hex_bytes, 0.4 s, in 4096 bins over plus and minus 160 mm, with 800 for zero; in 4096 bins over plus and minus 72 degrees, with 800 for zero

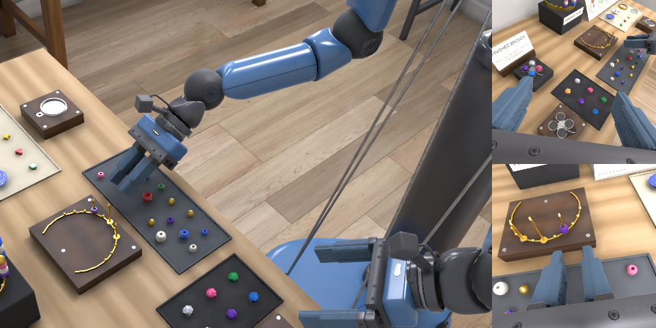R -122 810 707, -60 56 -57, -69 0 72, 22. L 175 638 410, -82 53 23, 27 0 96, 94. Base. Camera 861, 9 72 69, 99 -12 0

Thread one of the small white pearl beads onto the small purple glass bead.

6668B365C80E7F37EAC3B800800800800800800000800800800
